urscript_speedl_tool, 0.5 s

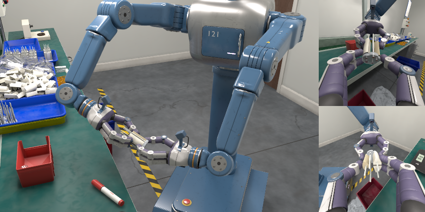R -90 536 810, 83 43 -35, -37 -2 -93, 35, tips 0 -28 145, 12 25 147, -12 25 147. L -46 557 793, -92 0 39, 39 0 92, 36, tips 0 27 146, 12 -27 147, -12 -26 147. Camera 668, 0 47 88, 100 0 0

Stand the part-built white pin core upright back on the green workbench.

speedl(in_tool([0.000, 0.001, 0.000, 0.00, 0.00, 0.00]), a=5) # right
rq_move(213) # right
set_thumb([0.000, 0.000, 0.000]) # right
set_index([0.000, 0.000, 0.000]) # right
set_middle([0.000, 0.000, 0.000]) # right
speedl(in_tool([0.001, 0.000, -0.001, 0.00, 0.00, 0.00]), a=5) # left
rq_move(158) # left
set_thumb([0.000, 0.013, 0.000]) # left
set_index([0.000, -0.012, 0.000]) # left
set_middle([0.000, -0.013, 0.000]) # left
